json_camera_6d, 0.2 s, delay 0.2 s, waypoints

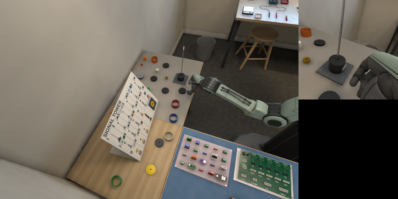R 269 -79 1130, -32 44 84, 26 -81 53, 36, tips 20 18 136, 20 94 138, 8 53 90, -14 48 80. Base. Camera 960, -9 -56 -82
{"arm": {"position": [0.269, -0.079, 1.130], "rotation": [-0.910, -0.387, -0.147, 0.258, -0.808, 0.530], "gripper": 0.036, "thumb": [0.020, 0.018, 0.136], "index": [0.020, 0.094, 0.138], "middle": [0.008, 0.053, 0.090], "ring": [-0.014, 0.048, 0.080]}, "base": [0.000, 0.000, 0.000]}

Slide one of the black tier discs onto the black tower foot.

{"arm": {"position": [0.269, -0.079, 1.130], "rotation": [-0.911, -0.384, -0.150, 0.254, -0.809, 0.530], "gripper": 0.036, "thumb": [0.020, 0.018, 0.136], "index": [0.021, 0.094, 0.138], "middle": [0.008, 0.053, 0.090], "ring": [-0.014, 0.048, 0.080]}, "base": [0.000, 0.000, 0.000]}
